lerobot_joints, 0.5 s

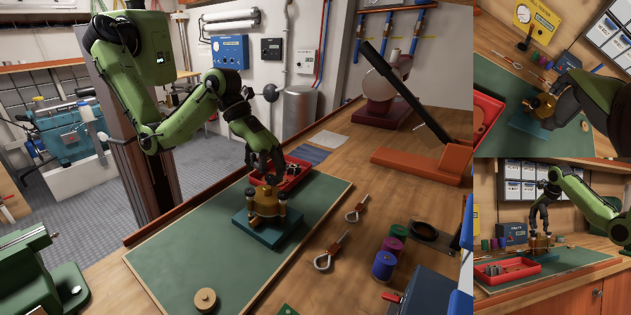R joints 32 13 99 -96 18, 607 -265 1048, 0 0 -100, 93 -36 0, 64, tips 15 7 124, 23 85 126, 6 87 125, -10 40 66. Torso joints 802. Camera 772 -700 1347, -41 77 -48, 90 44 -6
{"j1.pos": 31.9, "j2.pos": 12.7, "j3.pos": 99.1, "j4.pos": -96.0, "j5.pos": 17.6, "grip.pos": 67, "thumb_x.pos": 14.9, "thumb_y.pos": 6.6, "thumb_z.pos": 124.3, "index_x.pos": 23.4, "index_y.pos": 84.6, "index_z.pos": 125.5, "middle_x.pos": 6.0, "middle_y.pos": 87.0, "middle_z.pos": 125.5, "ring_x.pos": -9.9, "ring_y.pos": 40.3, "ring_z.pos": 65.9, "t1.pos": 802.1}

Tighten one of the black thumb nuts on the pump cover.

{"j1.pos": 33.0, "j2.pos": 9.5, "j3.pos": 98.0, "j4.pos": -95.0, "j5.pos": 13.4, "grip.pos": 34, "thumb_x.pos": 14.9, "thumb_y.pos": 20.6, "thumb_z.pos": 124.4, "index_x.pos": 23.5, "index_y.pos": 68.4, "index_z.pos": 125.6, "middle_x.pos": 6.0, "middle_y.pos": 70.2, "middle_z.pos": 125.6, "ring_x.pos": -9.9, "ring_y.pos": 40.3, "ring_z.pos": 65.7, "t1.pos": 802.1}
